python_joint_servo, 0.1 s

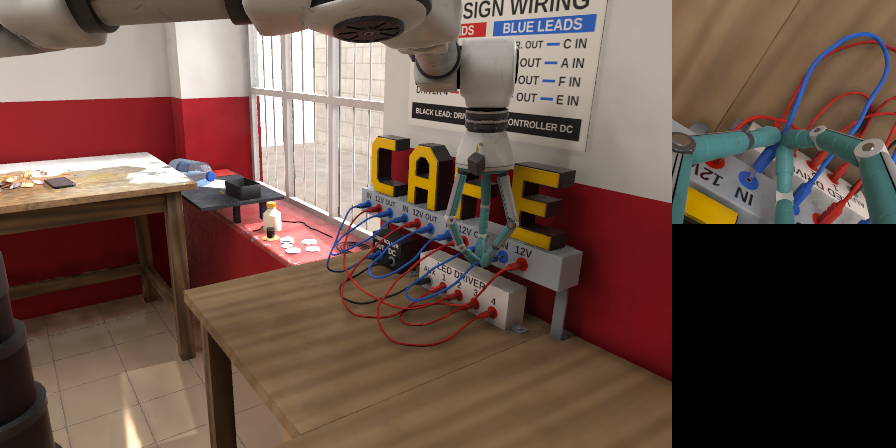R joints 98 44 -109 84 95 -74 -53, 673 -307 135, 5 0 -100, -5 100 0, 0, tips 0 -10 199, 2 2 199, -6 4 197. Torso joints 391. Base. Camera 54 -809 433, 54 78 -30, 82 -57 0
arm.servo_j([1.718, 0.760, -1.911, 1.474, 1.653, -1.294, -0.927])
arm.gripper.move(0.000)
arm.move_thumb(0.000, -0.010, 0.199)
arm.move_index(0.002, 0.002, 0.199)
arm.move_middle(-0.006, 0.004, 0.197)
torso.move(0.391)
base.move(0.000, 0.000, 0.000)

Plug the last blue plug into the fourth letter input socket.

arm.servo_j([1.710, 0.752, -1.908, 1.458, 1.647, -1.281, -0.933])
arm.gripper.move(0.004)
arm.move_thumb(0.000, 0.003, 0.194)
arm.move_index(-0.015, -0.008, 0.191)
arm.move_middle(0.006, -0.004, 0.193)
